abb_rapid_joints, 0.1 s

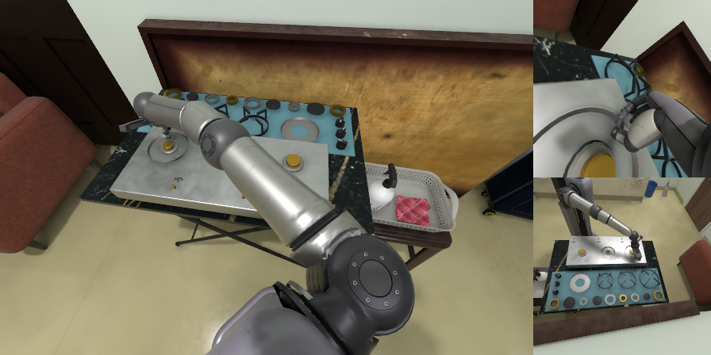R joints 98 4 36 29 -65 -48 52, 727 -134 786, -2 2 -100, 91 -41 -2, 0, tips 15 34 90, 16 44 92, 5 37 53, -8 36 47. Torso joints 632. Base. Head -40 55. Camera 107 -47 1294, 44 -37 -82, -64 -77 0
MoveAbsJ [98.1,3.7,35.8,29.0,-65.3,-48.2,52.0], vmax, fine, tool0;
g_MoveTo 0.0;
Set_thumb [14.7,33.7,89.7];
Set_index [16.0,44.4,91.7];
Set_middle [5.5,37.4,52.7];
Set_ring [-8.3,35.7,47.2];
Set_torso [631.8];
Set_base [0.0,0.0,0.0];
Set_head [-40.0,55.0];

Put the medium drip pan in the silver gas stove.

MoveAbsJ [97.3,3.5,36.0,27.9,-65.1,-48.3,51.4], vmax, fine, tool0;
Set_thumb [17.5,51.2,77.4];
Set_index [19.7,27.0,77.5];
Set_middle [5.5,36.9,53.3];
Set_ring [-8.2,35.7,47.1];
Set_base [-0.2,0.1,0.0];
Set_head [-39.9,55.0];
